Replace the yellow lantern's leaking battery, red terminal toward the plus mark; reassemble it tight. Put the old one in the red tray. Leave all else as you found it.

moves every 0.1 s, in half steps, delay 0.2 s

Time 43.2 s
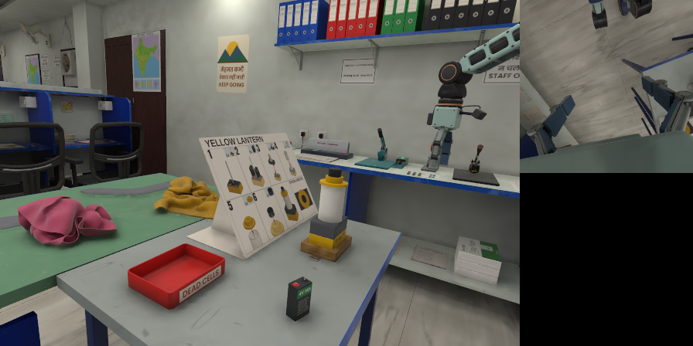C512 R641535475500600499433499426138e676434401

hold
B503502503
B512508512
B523517523
B533524533
B540530540
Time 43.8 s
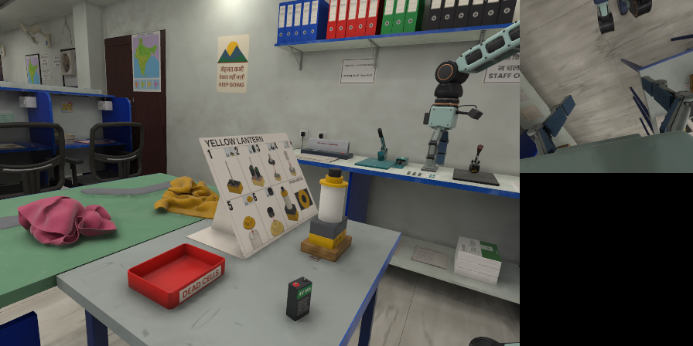C512 R635535474499600499435499424138e673434401

B544533544
B544532544
B541530542
B534525534
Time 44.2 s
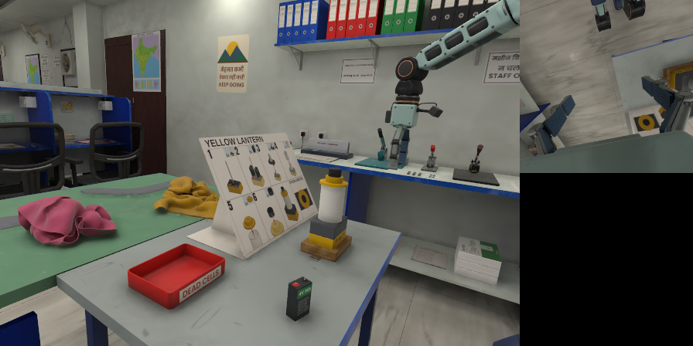C512 R601535468500600499444499417138e649434400

B525518525
B515511515
hold
hold
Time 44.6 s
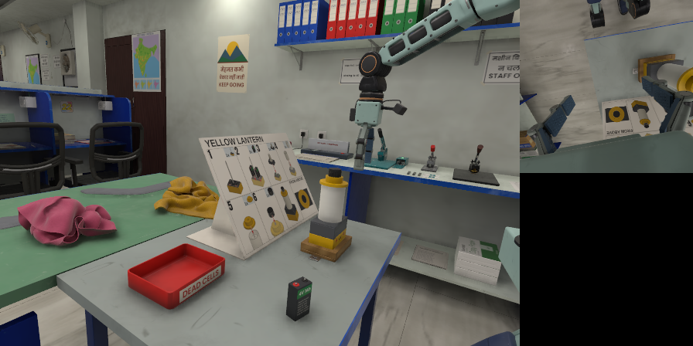C512 R574536460500600499453500412138e627434396

hold
hold
hold
hold
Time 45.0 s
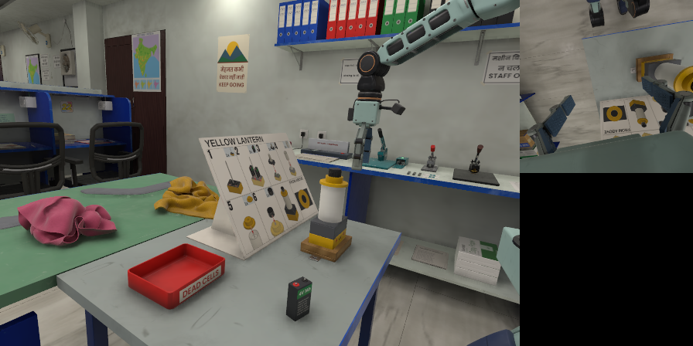C512 R574535459500600499453499412138e626434396

R491492486500516500495
R479482474500534500485
R470474460500554500500
R463470454500572500486
R463468452500582500500
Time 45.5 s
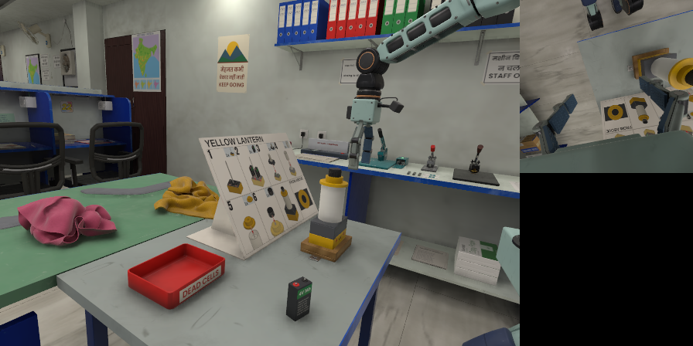C512 R572533457500600499442499419126e626433394

R466472455500586500482
R467474459501590502500
R471478462499590503482
R475480467498588501500
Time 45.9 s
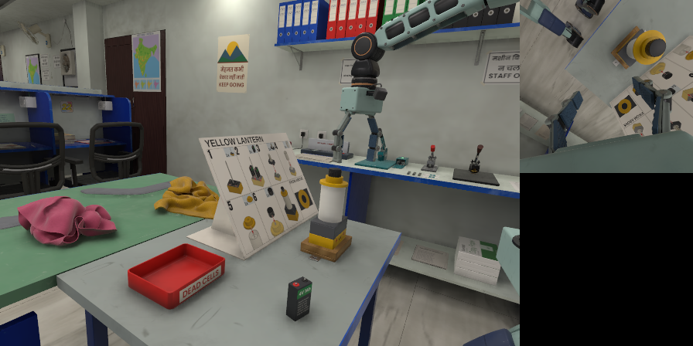C512 R564527446500600500406500466106e626432389

R475480467498588501482
R473482468500588500500
R472482466501590502482
R472482466499588503500
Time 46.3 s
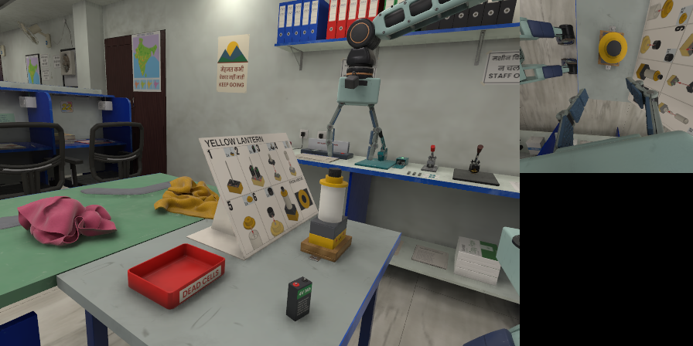C512 R558522439500600500405500532083e626432387

R474482465499586503485
R471484464500584500500
R472486466500572500492
R477490474498552501500
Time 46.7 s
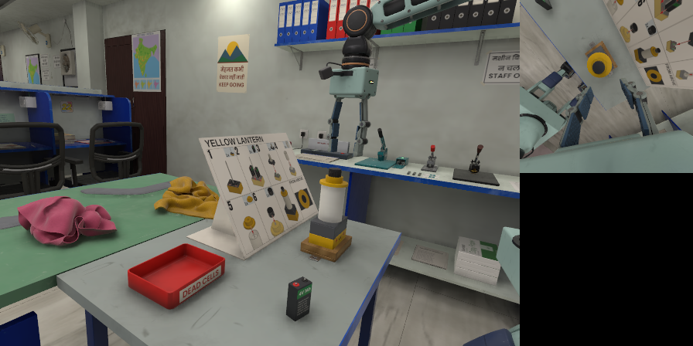C512 R552518431500600500446500584059e626432385

R485494482498536501500
R492496490500520500500
R495498493500510500500
R499498496501506502500
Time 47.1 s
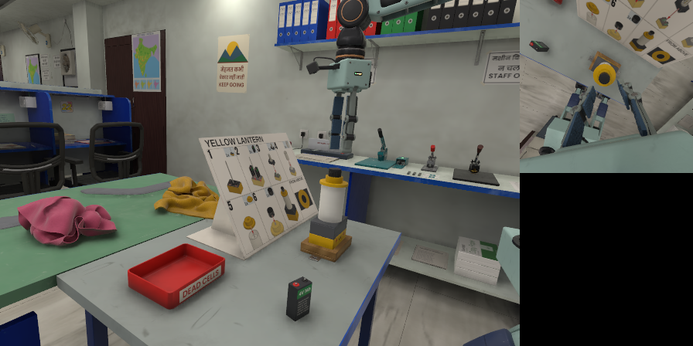C512 R547516425500600500486500599051e624432384

hold
R500500500
hold
hold
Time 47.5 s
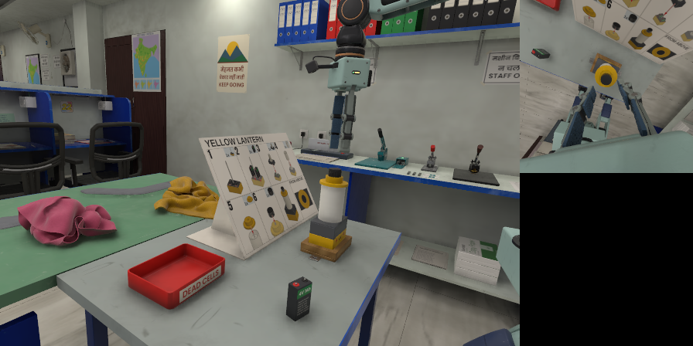C512 R547515424500600501492499600051e624432384

hold
hold
hold
R502500499
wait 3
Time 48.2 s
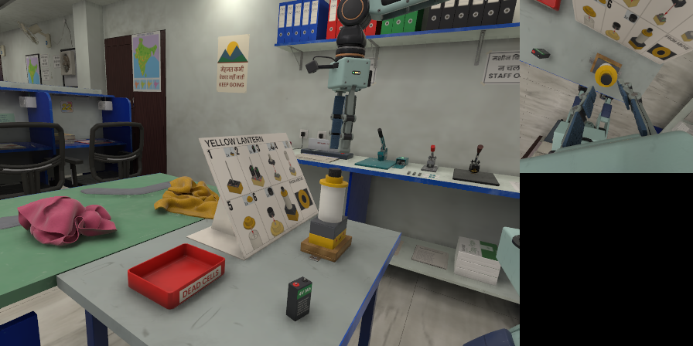C512 R547515424500600500492500600051e624432384

R498518501499500498496
R499536503500500500495
R497550503500500500500
R498550501
R498546501
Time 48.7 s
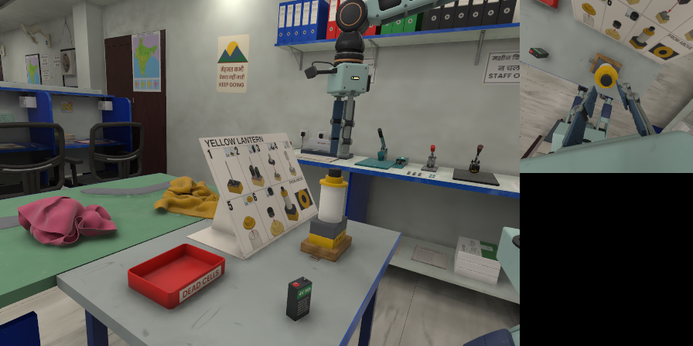C512 R546520424500600500492500600046e623432384

R500538500
R500520500
hold
hold
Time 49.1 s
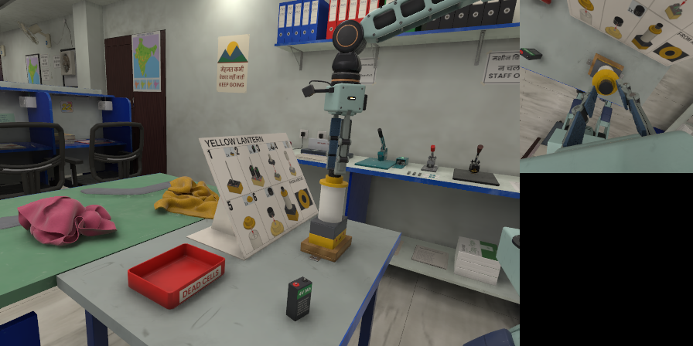C512 R546529424500600500492500600046e620433385

R502500499500500500460
R500500500500500500460
R500500500500500500460
R500500500500500500464
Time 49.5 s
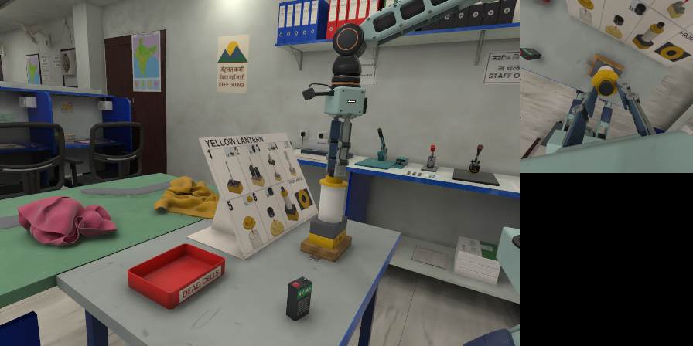C512 R546530424500600500492500600041e620433385

hold
hold
hold
hold
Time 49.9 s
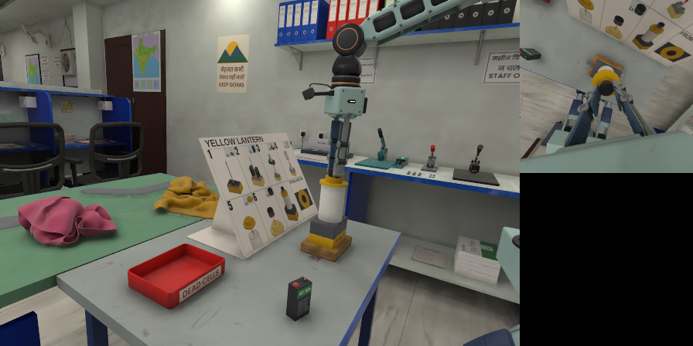C512 R546530424500600500492500600029e620433385

R500500500500450500500
R500500500500400500500
R500500500499382498500
R500500500499380498500
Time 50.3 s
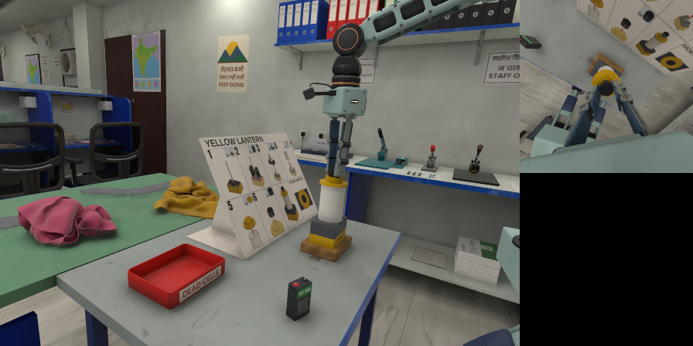C512 R546530424500600500467500594029e621433385

R500500500499380498500
R502500499499382498500
R502500499499382498500
R502500499501382497500
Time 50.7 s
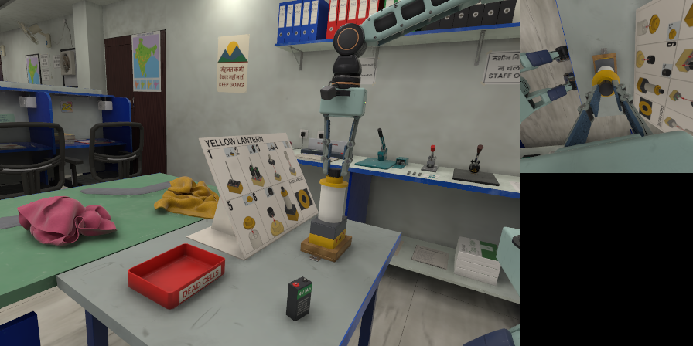C512 R546530424499600500405499532029e621433386

R499500498501380497500
R500500500501382497500
R500500500501382497500
R502500499501382497500
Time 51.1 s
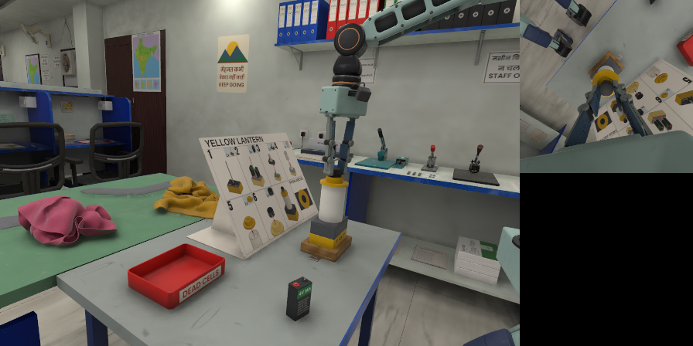C512 R546530424499600500416499446029e622433387

R502500499503380497500
R500500500503382497500
R501502502502380499500
R501502502502380499500
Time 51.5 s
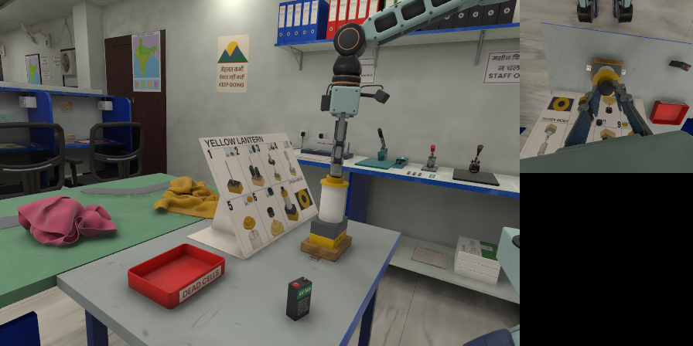C512 R546530424500600499489499401029e622433388

R501502502502382499500
R501502502502384499500
R501502502502382499500
R501502502502382499500
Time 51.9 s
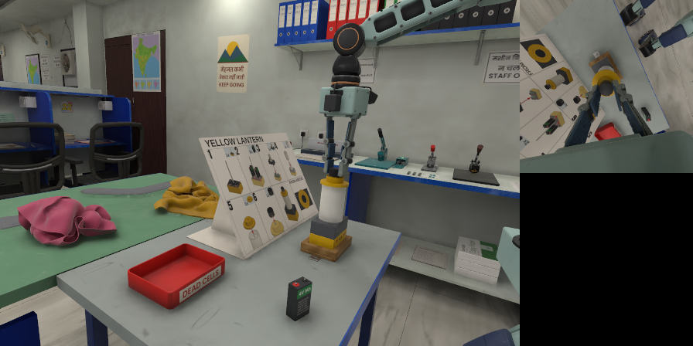C512 R546530424500600499571499430029e622433390

R501502502502380499500
R501502502502384499500
R499502503502382499500
R499502503500390500511
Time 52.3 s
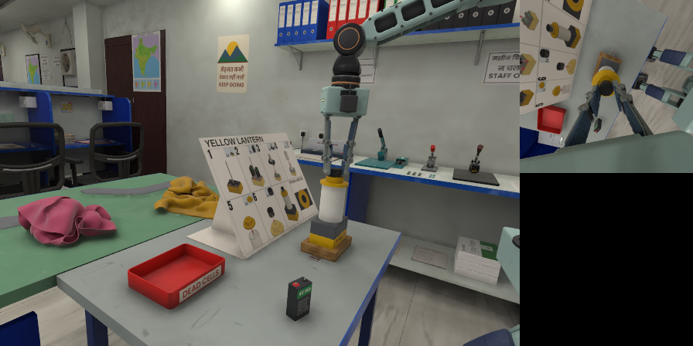C512 R546530424500600500599500512029e623433391

R499502503500432500500
R500500500502478499500
hold
R499500498500510500500
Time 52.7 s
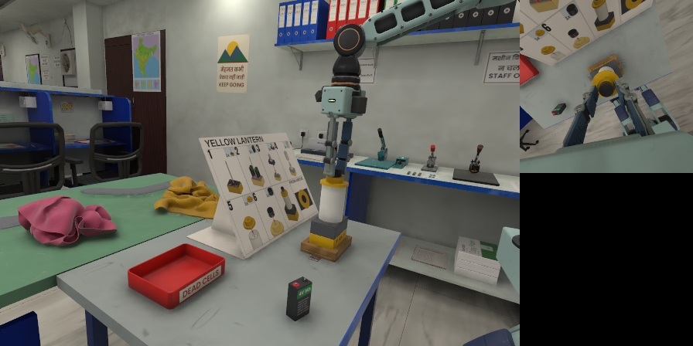C512 R546530424500600500572500569040e624433392

R498500501500550500500
R500500500501594502500
R499500498501616502500
R500500500498618501500
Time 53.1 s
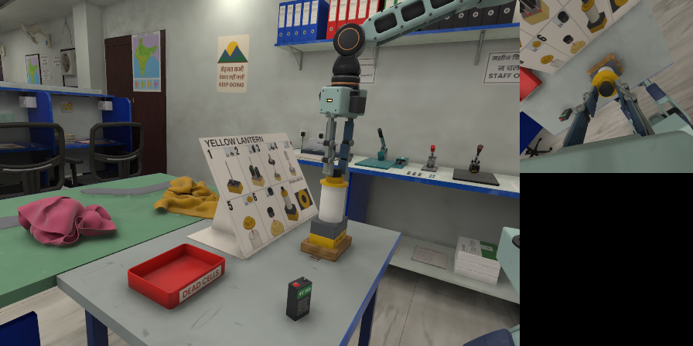C512 R546530424500600500588500548040e623433392

R500500500498618501500
R500500500501618502500
R500500500501620502500
R500500500500616500500
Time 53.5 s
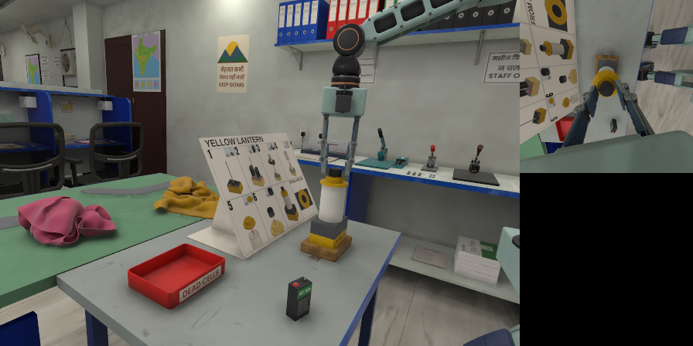C512 R546530424500600500592500461040e623433390

R500500500500616500500
R500500500500616500500
R500500500499618503500
R500500500499618503500
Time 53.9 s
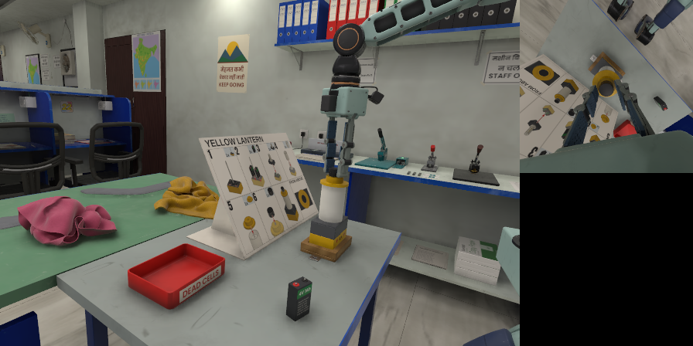C512 R546530424500600500528500404040e622433389

R500500500500618500500
R500500500500620500500
R500500500501616502500
R500500500501618502500
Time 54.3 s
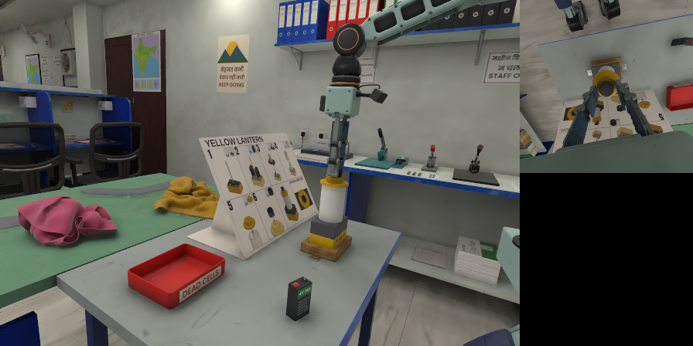C512 R546530424500600500442500418040e622433388

R500500500498618501500
R500500500498618501500
R500500500501616502500
R499500498501616502500
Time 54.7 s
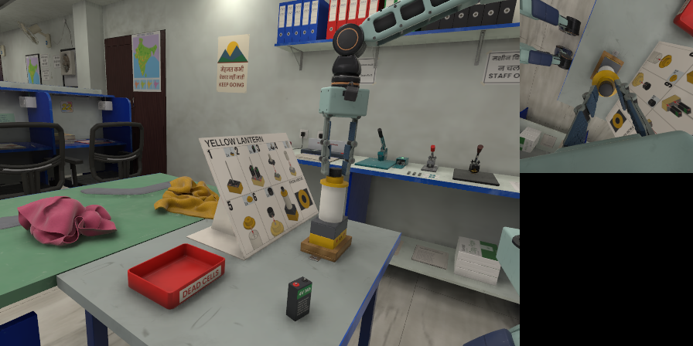C512 R546530424500600500400500495040e621433387

R500500500500618500500
R501500502500618500500
R500500500501620502500
R500500500501610502460
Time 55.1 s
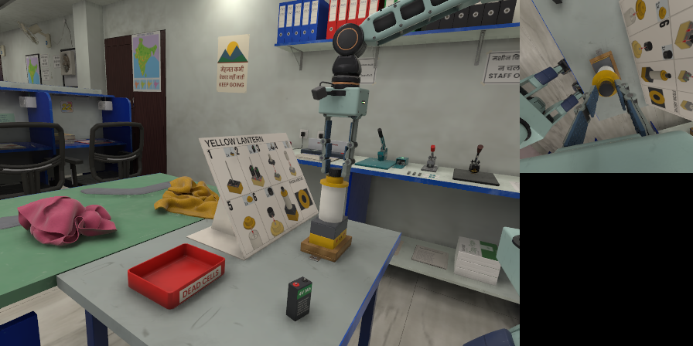C512 R546530424500600500434500575040e620433386

R500500500500566500500
R500500500500524500500
hold
hold
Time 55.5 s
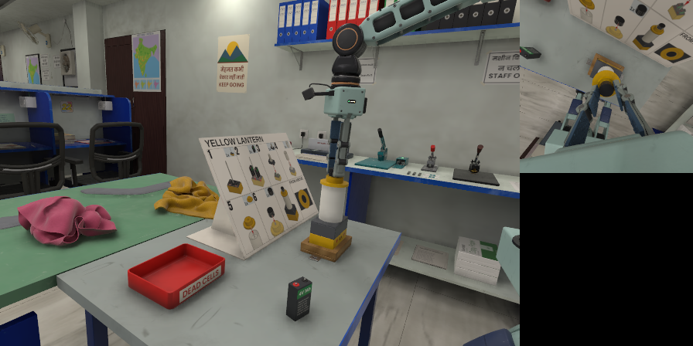C512 R546530424500600500492500600029e620433385

hold
R500500500500490500500
R500500500500450500500
R500500500500406500500
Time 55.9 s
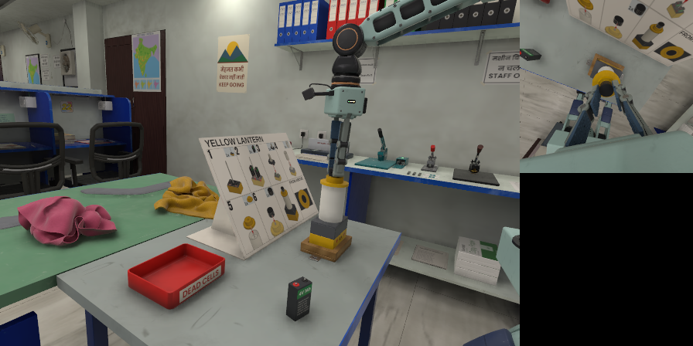C512 R546530424500600500491500600028e620433385

R500500500499386498500
R500500500499382498500
R500500500499382498500
R500500500500380500500
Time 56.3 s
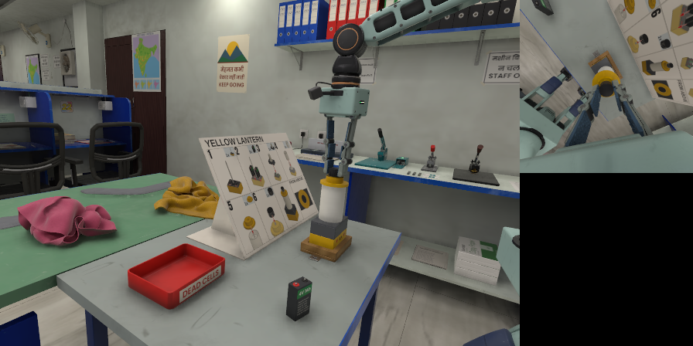C512 R546530424500600500429500571028e620433385

R500500500502382499500
R500500500501382497500
R500500500501384497500
R500500500499382498500
